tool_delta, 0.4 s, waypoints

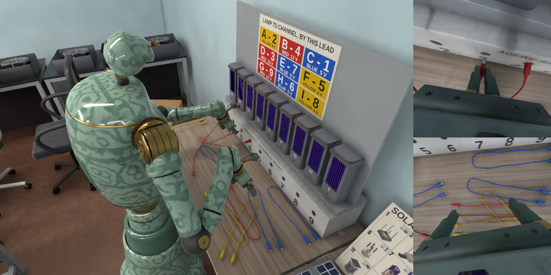R 105 829 719, 31 93 20, 53 1 -85, 110. L 103 898 1164, 47 86 18, 37 0 -93, 11. Base. Camera 981, -4 63 78, 100 6 0

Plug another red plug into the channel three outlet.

R500500500 L511500505501500499489 B500500500
